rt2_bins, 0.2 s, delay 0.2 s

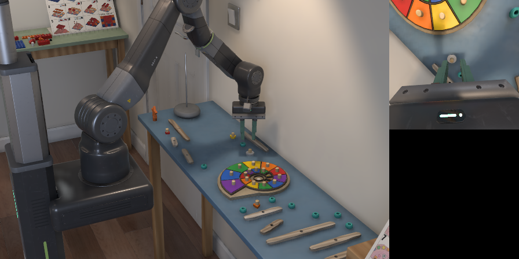R 585 72 83, 0 0 -100, -89 45 0, 26. Base. Camera -278 -1510 981, 35 83 -44, 92 -39 -2

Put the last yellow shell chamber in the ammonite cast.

0 133 165 123 129 128 66 195 128 128 128
